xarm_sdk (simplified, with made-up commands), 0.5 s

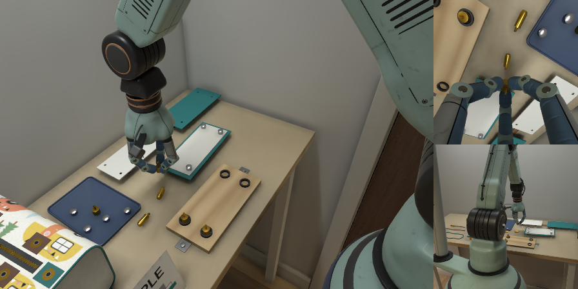R 440 95 80, 0 0 -100, 98 18 0, 9, tips 0 -12 146, 10 6 146, -12 6 146. Base. Camera 12 346 540, 54 -54 -65, -72 -69 -3
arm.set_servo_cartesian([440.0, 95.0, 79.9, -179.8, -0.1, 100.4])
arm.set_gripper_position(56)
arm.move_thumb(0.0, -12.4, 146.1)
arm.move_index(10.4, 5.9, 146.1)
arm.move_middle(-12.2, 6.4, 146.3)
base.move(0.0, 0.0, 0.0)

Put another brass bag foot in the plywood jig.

arm.set_servo_cartesian([376.5, -2.7, 76.0, -179.5, 0.1, 100.4])
arm.set_gripper_position(0)
arm.move_thumb(0.0, -2.2, 140.9)
arm.move_index(-2.2, -0.6, 138.8)
arm.move_middle(0.7, -0.9, 138.8)
